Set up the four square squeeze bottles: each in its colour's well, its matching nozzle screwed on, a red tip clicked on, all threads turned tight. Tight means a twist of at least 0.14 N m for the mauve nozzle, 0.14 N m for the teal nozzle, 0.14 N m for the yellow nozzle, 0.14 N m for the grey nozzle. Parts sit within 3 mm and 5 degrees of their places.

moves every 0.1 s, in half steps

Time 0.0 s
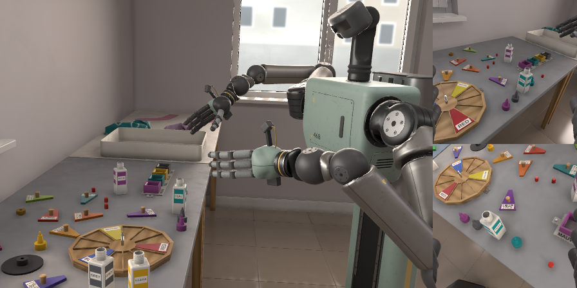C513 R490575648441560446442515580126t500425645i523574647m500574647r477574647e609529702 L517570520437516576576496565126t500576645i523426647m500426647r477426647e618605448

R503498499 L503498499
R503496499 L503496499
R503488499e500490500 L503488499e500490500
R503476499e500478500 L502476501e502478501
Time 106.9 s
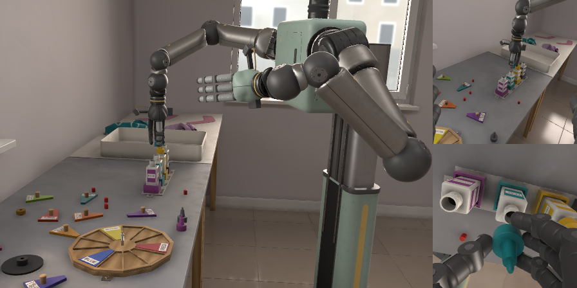C513 R446598681500600500474500597027t500479645i523515646m500524648r477515646e497492723 L509529541451516585586496551126t500576645i523426647m500426647r477426647e608558488

R496524512502492501500t500502499m500492498r500502500
R499526506499494502500t500506499i500500499m500490498r500501500
R501522503499496502500t500510497i500497499m500488496r500498499
R502518501t500515494i500494498m500486495r500495498
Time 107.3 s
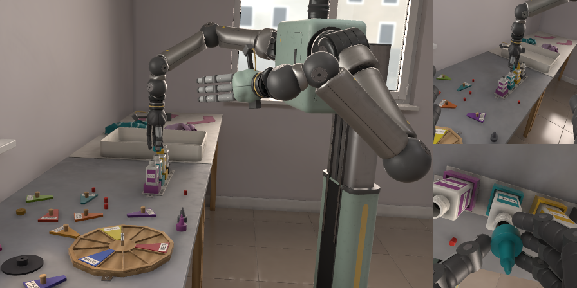C513 R445603682500600500469500595027t500479645i523516645m500523647r477516646e496495723 L509529540451516585586496550126t500576645i523426647m500426647r477426647e608558488

Rt500515494m500485495
Rt500514495i500497499
Rt500512496m500483495
hold
R504500502t500511497r500498500
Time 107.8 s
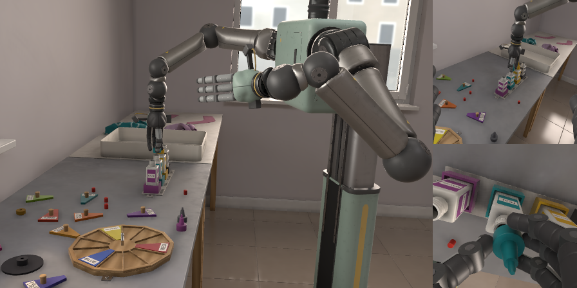C513 R444604682499600500469500595025t500481644i523511644m500524647r477513645e496495722 L509529540451516585586496550126t500576645i523426647m500426647r477426647e608558488

Rt500510497i500501500
Rm500484495r500499500
R503500499t500509497i500502501m500487497
Rt500507498m500488497r500501500
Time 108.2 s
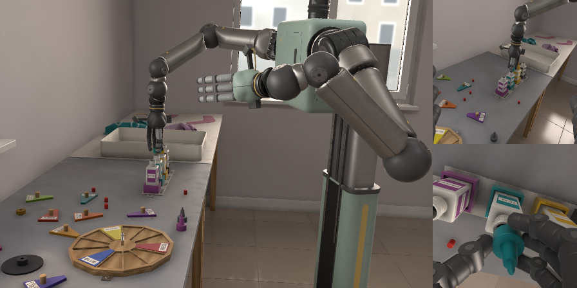C513 R445605682499600500469500595026t500480645i523512644m500524647r477513645e496496722 L509529540451516585586496550126t500576645i523426647m500426647r477426647e608558488

Rt500506498i500502501
Rm500489497
Rt500505499i500502501
Rm500488497
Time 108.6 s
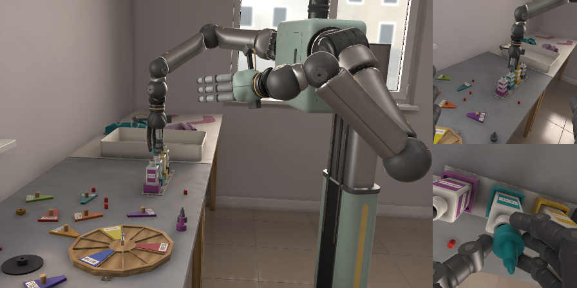C513 R445605682499600500469500595027t500480645i523514645m500524648r477514645e496496722 L509529540451516585586496550126t500576645i523426647m500426647r477426647e608558488

R501498498i500501500m500487496
R500500496500498500500m500489497r500501500
R500502496t500505498i500501500m500490497
R501506498t500504499m500491498r500502501
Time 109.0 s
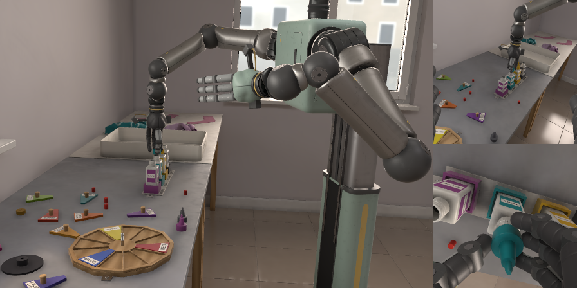C513 R444605681499600500468500595027t500479645i523515645m500523647r477515645e495496722 L509529540451516585586496550126t500576645i523426647m500426647r477426647e608558488

R501510498502500501500
R501512498t500506498m500489497r500500501
R503512499r500499500
R502508501m500490497
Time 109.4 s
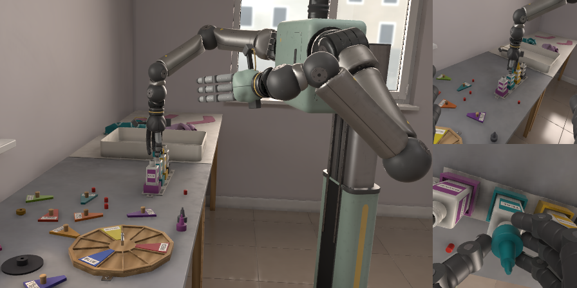C513 R444608681499600501468499595027t500479645i523515646m500523647r477515646e494497721 L509529540451516585586496550126t500576645i523426647m500426647r477426647e608558488

Rt500505498m500491497r500500499
hold
Rm500490497
Rt500509498i500499500m500489497r500499500
Rt500513496i500497499m500486496r500497499
Rt500515495i500496499r500496499
Rt500514495m500485496
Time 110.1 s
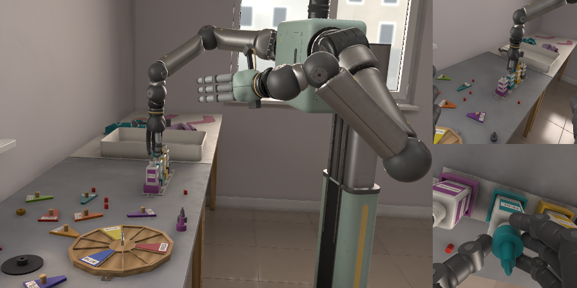C513 R444608681499600501468499595025t500480645i523512645m500523647r477513645e494497720 L509529540451516585586496550126t500576645i523426647m500426647r477426647e608558488

Rt500511496i500499499m500487496
Rt500508497i500501500m500488496r500499500
Rt500506498i500503501m500489497r500501501
Rt500505499m500490498
R503498499500504500500t500505499
R500500500500522500500
R500500500500546500500t500504498i500501500r500501500
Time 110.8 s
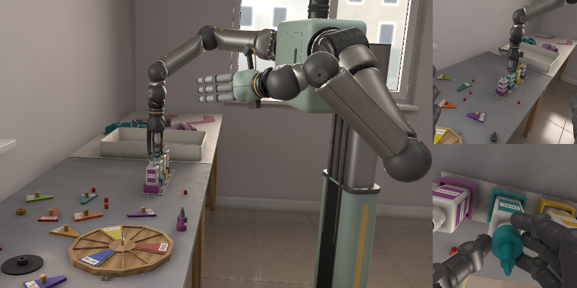C513 R444608681499600501480499598026t500479645i523514645m500523647r477514646e494498720 L509529540451516585586496550126t500576645i523426647m500426647r477426647e608558488

R499498502500576500500t500504499i500502501m500492498
R498500504499600502500t500503499r500502500e503514504
R500500504499608502500t500505498i500501500m500491497r500501500
R501500503500610500500t500506498m500490497
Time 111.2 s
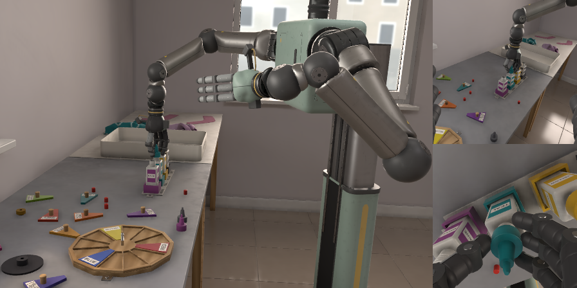C513 R444608682499600501551500586027t500478645i523516646m500523647r477516646e495500722 L509529540451516585586496550126t500576645i523426647m500426647r477426647e608559488

R503500504500608500500t500507498i500499500r500499500
R502500501499608502500t500510497i500498499m500489497r500497499
R504500502500610500500t500513496i500496499m500488497r500496499e501512503
R503500504500610500500t500512496i500497499
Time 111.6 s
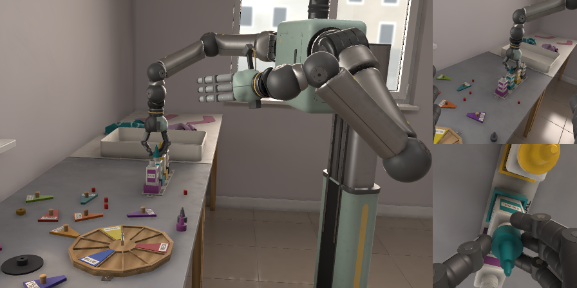C513 R444608682500600501598500520026t500480645i523514645m500523647r477514645e496504723 L509529541451516585586496550126t500576645i523426647m500426647r477426647e608559488

R503498504500610500500t500510496m500489497r500498499
R504500502500610500500t500507498i500501500m500489497r500499500
R504500500501610503500t500505498i500502500m500490497r500501500e499510502
R504498500501608503500t500503499i500503501m500491498r500502501
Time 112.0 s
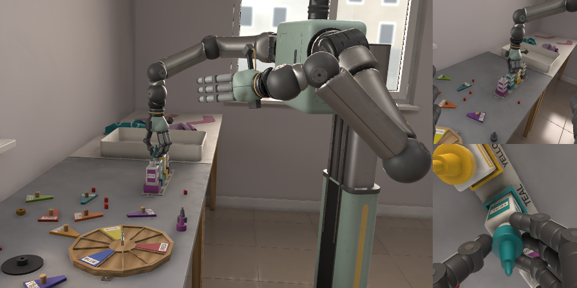C513 R445609682499600501581501441026t500479645i523514645m500523647r477514645e497507724 L509529541451516585586496550126t500576645i523426647m500426647r477426647e608559488

R504500500500608500500i500503501
R504500500500608500500t500505498i500501500m500489497r500501500
R504500500500610500500t500508498i500499500m500488497r500499500
R503500499499610502500e502508501
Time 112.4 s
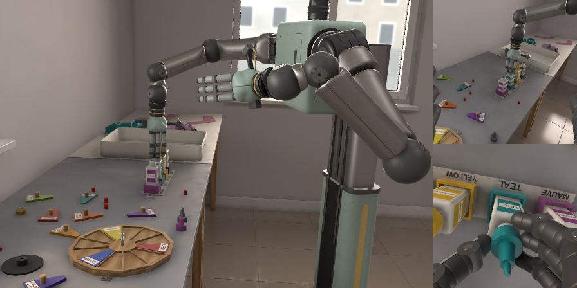C513 R445609682499600501511501401026t500479645i523515646m500523647r477515646e498510725 L509529540451516585586496550126t500576645i523426647m500426647r477426647e607559488

R503500499500608500500t500510497i500498500m500488497r500497499
R504500497500610500500m500489497r500498499
R504500497500608500500t500507498i500500499m500490498r500499500
R502500496500608500500t500505498i500502500m500491498r500501500
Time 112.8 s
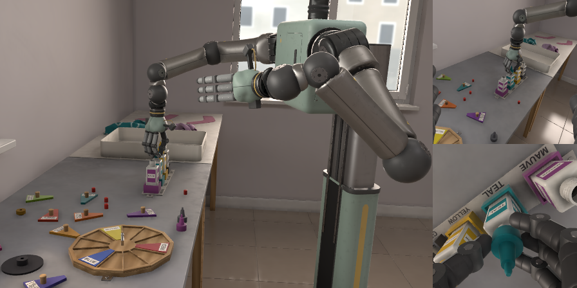C513 R445609682499600501435500424026t500479645i523514645m500523647r477514646e499512726 L509529540451516585586496551126t500576645i523426647m500426647r477426647e608559488

R501500498500610500500t500504499m500492498r500502501e499504497
R501500498500610500500t500503499i500502501
R499500497502610501500t500504499m500490497r500501500e495502493
R501500498500602500500t500506498r500500499e496496495
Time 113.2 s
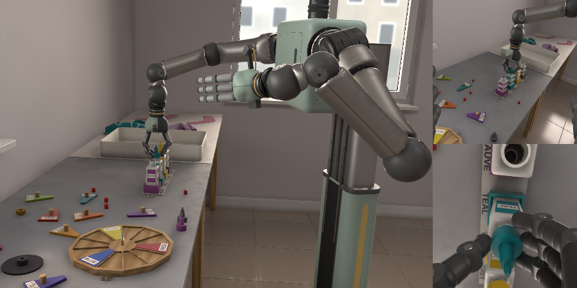C513 R445609681499600501400499497026t500478645i523516646m500523647r477516646e498514725 L509529540451516585586496550126t500576645i523426647m500426647r477426647e608558488

R500500500499562502500
R502498501500522500500t500507498i500499500r500499500
R502498501500504500500t500509497i500498499m500489497r500498500
Rt500510497i500497499m500488497
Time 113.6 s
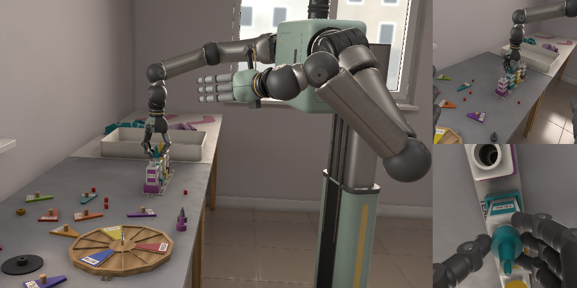C513 R445609681499600501401499516026t500479645i523515646m500522647r477515646e498513725 L509529540451516585586496550126t500576645i523426647m500426647r477426647e608559488

hold
Rt500507498i500499500m500491498
Rt500502499i500501500m500497499r500499500
R503500499500496500500t500499500m500500499r500501500
R503500499500482500500t500499500i500502500m500500499
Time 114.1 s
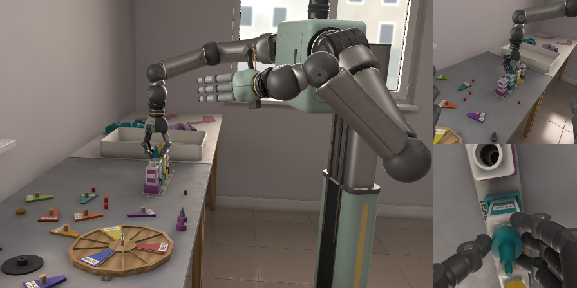C513 R445609681499600501401499513028t500478645i523514645m500524647r477515646e498513725 L509529540451516585586496550126t500576645i523426647m500426647r477426647e608559488

R503498499500462500500t500499500i500502500m500501500r500502500
R502498501500430500500t500498500i500503500r500502500
R502498501500404500500t500496500i500504500m500503500r500504500
R502498501500392500500t500492500i500509501m500505500r500509500e492488493
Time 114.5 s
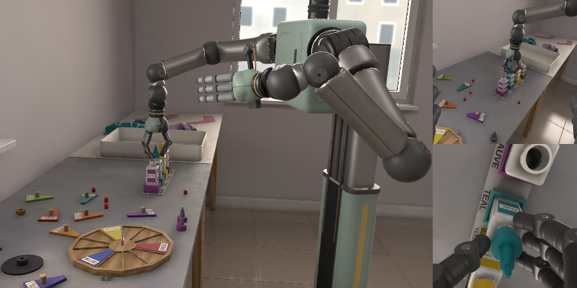C513 R445609681499600501410500456032t500476645i523518645m500526647r477518646e498512725 L509529540451516585586496550126t500576645i523426647m500426647r477426647e608559488

R502498501500390500500t500492499i500512501m500507499r500512500
R502498501500390500500t500494500m500505500r500510501
R502498501500388500500m500501500e492486493
R502498501500388500500t500499500m500499500
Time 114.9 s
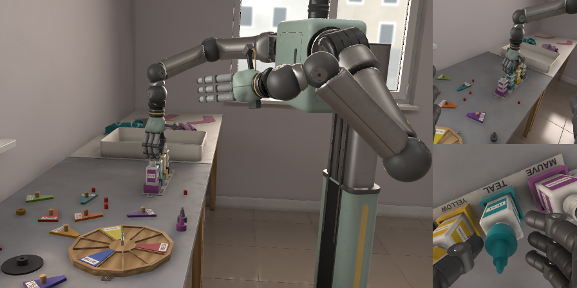C513 R445609681499600501463500407044t500469645i523528646m500531647r477528647e497509724 L509529540451516585586496550126t500576645i523426647m500426647r477426647e608558488

R502498501500390500500
R502498501500390500500r500501500
R502498501500388500500e490486493
R502498501500388500500
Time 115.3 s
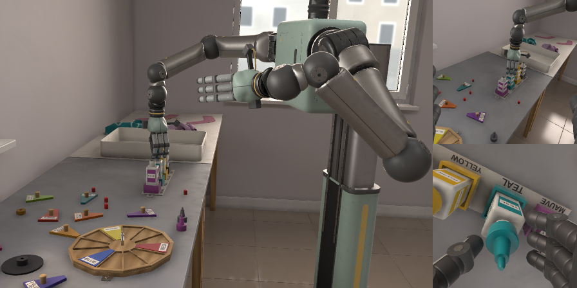C513 R445609681499600501545501411043t500469645i523529646m500530647r477529647e497506724 L509529541451516585586496550126t500576645i523426647m500426647r477426647e608559488

R502496501500390500500
R502498501500388500500e492484493
R502498501500390500500
R501498503500390500500
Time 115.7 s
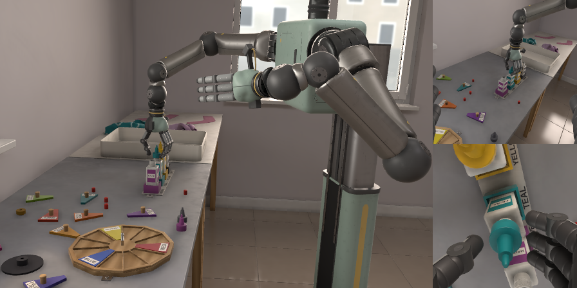C513 R444609681499600501599501484043t500469645i523529646m500530647r477529647e496503723 L509529540451516585586496550126t500576645i523426647m500426647r477426647e608559488

R503498504500390500500
R501498503500388500500e494480494
R502500501500390500500
R502498501500390500500
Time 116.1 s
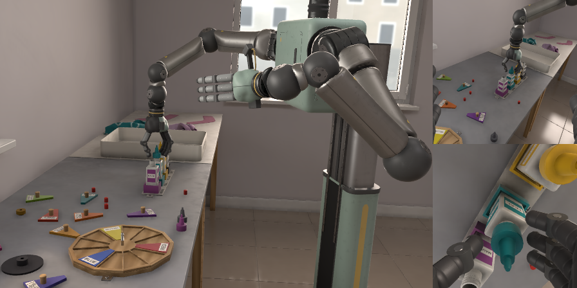C513 R444609682499600501578500563043t500469645i523529646m500530647r477529647e495500722 L509529540451516585586496550126t500576645i523426647m500426647r477426647e608558488

R502498501500390500500e497498496
R502498501500388500500
R502500501500388500500e498502499
R500498500500388500500
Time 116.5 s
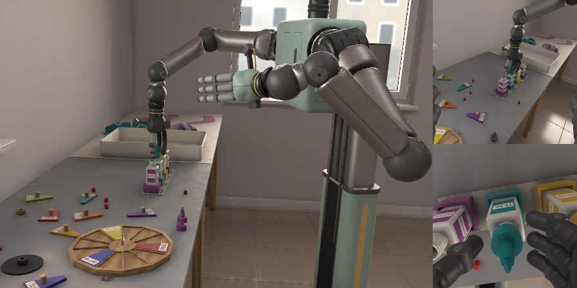C513 R444609681499600501504499600043t500469645i523529646m500530647r477529647e495499721 L509529540451516585586496550126t500576645i523426647m500426647r477426647e608558488

R501498503500398500500
R502498501500436500500
R504498500500478500500
R502498501
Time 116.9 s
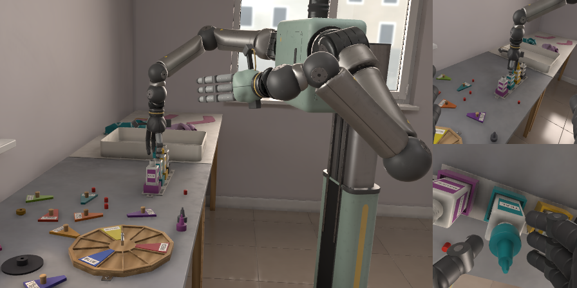C513 R444609682499600501465499594043t500469645i523529646m500530647r477529647e494498721 L509529540451516585586496550126t500576645i523426647m500426647r477426647e608558488

hold
Rt500506500m500491500
Rm500488502
Rt500506500m500488501
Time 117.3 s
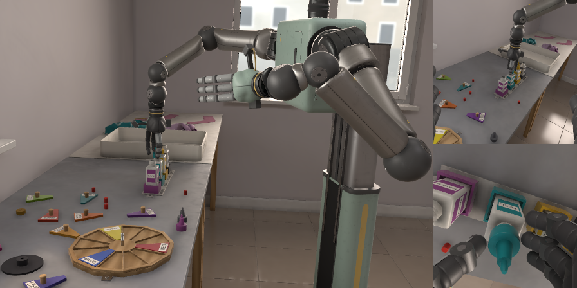C513 R444609682499600501466499594032t500473645i523529646m500522648r477529647e494498721 L509529540451516585586496550126t500576645i523426647m500426647r477426647e608558488

Rm500486500
Rt500503500m500484498
Rt500504499m500483497
Rt500507499m500483496
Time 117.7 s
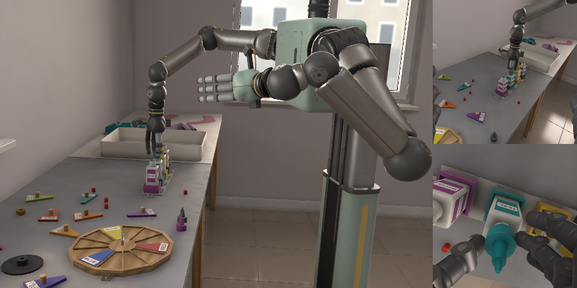C513 R444609682499600501466498594027t500472646i523529646m500517650r477529647e494498721 L509529540451516585586496550126t500576645i523426647m500426647r477426647e608558488

R503500499t500510498
Rt500514496
Rt500517495
hold
hold
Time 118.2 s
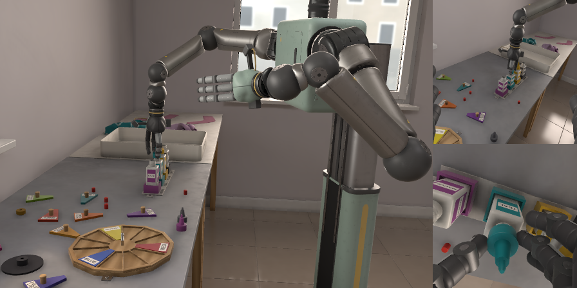C513 R444609682499600501466498594026t500475645i523529646m500519651r477529647e494498721 L509529540451516585586496550126t500576645i523426647m500426647r477426647e608558488

hold
R503500499498522499500
R504500502498550499500
R504500502499578502500
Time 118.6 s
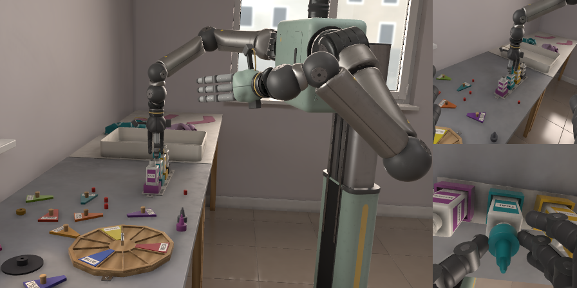C513 R444609682499600501491499600026t500476645i523529646m500519651r477529647e495499721 L509529540451516585586496550126t500576645i523426647m500426647r477426647e608558488

R506500501499598502500
R506500501500608500500
R504500500498610499500
R505502498497610501500
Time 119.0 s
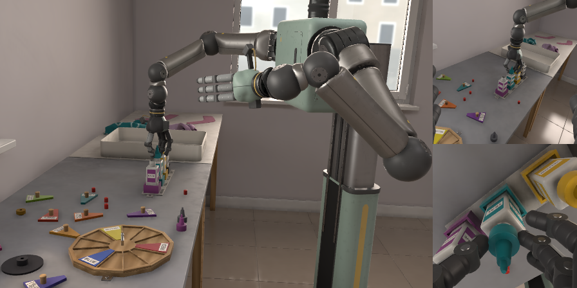C513 R445609682499600501558499582026t500476645i523529646m500520651r477529647e496503723 L509529541451516585586496550126t500576645i523426647m500426647r477426647e608558488

R505500498499610502500
R504500497500610500500e500512500
R504502497500610500500
R502500496499610502500
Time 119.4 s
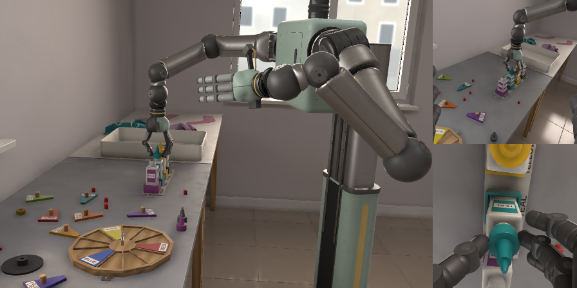C513 R446609681499600501600501501026t500476645i523529646m500519651r477529647e497506724 L509529540451516585586496550126t500576645i523426647m500426647r477426647e608558488

R502500496499610502500
R502502496500608500500e497508496
R502502496500610500500
R499500497501610503500
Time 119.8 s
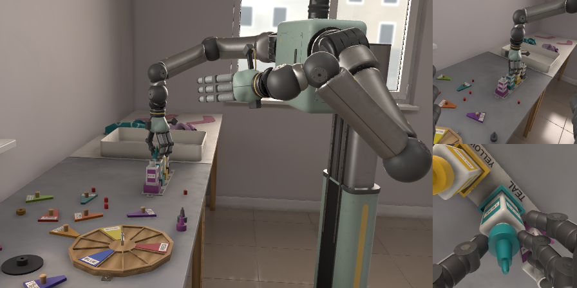C513 R446609680500600501568501426026t500476645i523529646m500519651r477529647e497508724 L509529540451516585586496550126t500576645i523426647m500426647r477426647e608559488

R498502499502610501500
R500502500500610500500
R500502500499608502500e497512496
R500500500499610502500
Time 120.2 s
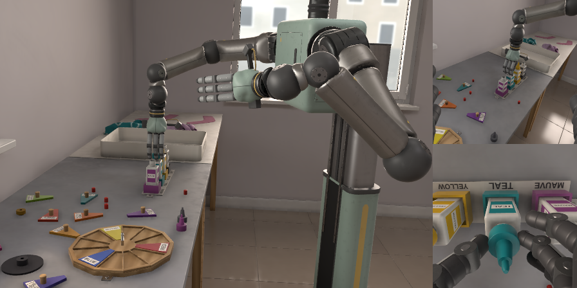C513 R445609680499600500491500400026t500476645i523529646m500520651r477529647e498511725 L509529540451516585586496550126t500576645i523426647m500426647r477426647e608558488

R498500499500610500500
R496502503500610500500
R496502503502610501500e499508497
R499502502502612501500
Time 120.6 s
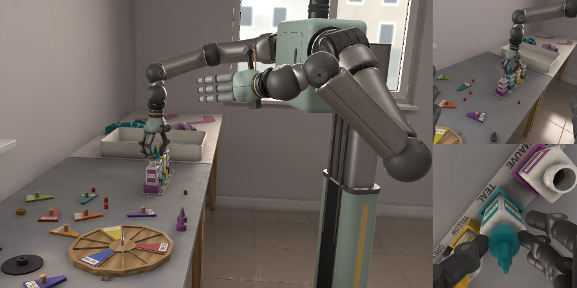C513 R444609680499600501426500432026t500476645i523529646m500520651r477529647e498514724 L509529540451516585586496551126t500576645i523426647m500426647r477426647e608558488

R501500503500608500500e494498494
R500502504500610500500
R500502504500602500500e497502496
R504500502500564500500
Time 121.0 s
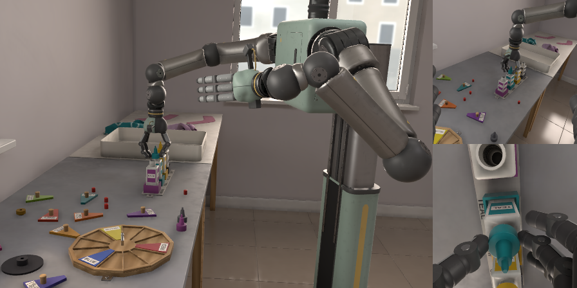C513 R444609681499600501401499512026t500476645i523529646m500520651r477529647e498514724 L509529540451516585586496550126t500576645i523426647m500426647r477426647e608558488

hold
hold
R502500501
Rt500499500m500486496
Rt500499500m500495499
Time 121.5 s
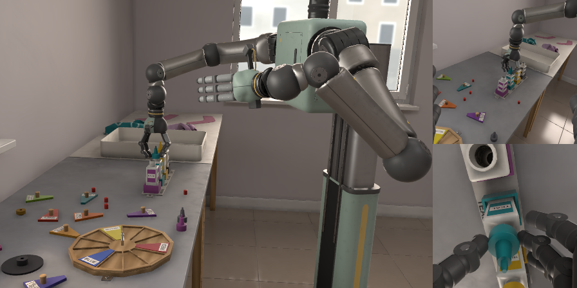C513 R444609681499600501401499516027t500474645i523529646m500519651r477529647e498514724 L509529540451516585586496550126t500576645i523426647m500426647r477426647e608558488

Rm500501500
R502500501500498500500i500501500r500501500
R502500501500494500500t500502499i500502500m500502500r500502500
R503500499500480500500t500501500m500502500
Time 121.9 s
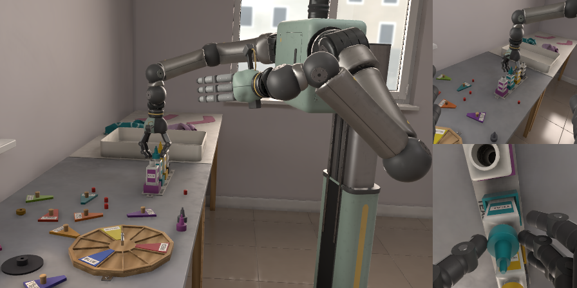C513 R444610681499600501401499512030t500474645i523530646m500521651r477530647e498514724 L509529540451516585586496550126t500576645i523426647m500426647r477426647e608558488

R501498498500462500500t500498500i500504500m500503500r500504500
R502498501500432500500t500494500i500506500m500505498r500506500
R502500501500408500500m500503497r500504500
R502498501500398500500t500496500i500503501m500503497r500502500e495486497
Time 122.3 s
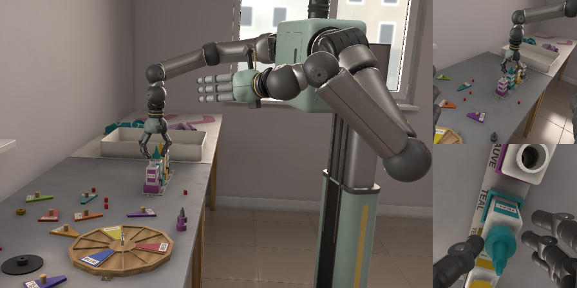C513 R444610681499600501406499466037t500470645i523534646m500524649r477535647e498513724 L509529540451516585586496550126t500576645i523426647m500426647r477426647e608558488

R504498502501396498500t500499500i500500501m500504498r500499500
R504498502501396498500i500498501m500505499r500498500
R504498502500394500500i500497500m500504499r500497500
R502498501500392500500i500497500r500497500e494486494
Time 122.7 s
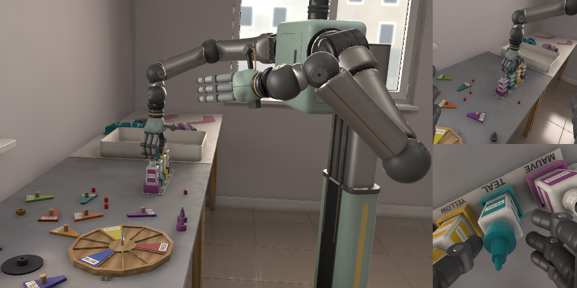C513 R444610681499600501468501405043t500469645i523533647m500529647r477533647e497511724 L509529540451516585586496550126t500576645i523426647m500426647r477426647e607559488

R504500502500394500500i500497500r500497500
R502500501500394500500i500497500r500497500
R504500502501394498500
R504498502500396500500e492482493
